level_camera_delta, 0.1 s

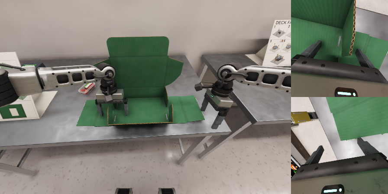R 285 439 276, -8 95 -29, 4 29 96, 108. L -154 462 311, 1 96 -29, -100 0 -3, 109. Base. Head 0 48. Camera 479, 0 74 67, 100 0 0

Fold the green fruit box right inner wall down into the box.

R505497503501483511501 L500515496497500500501 B500500500
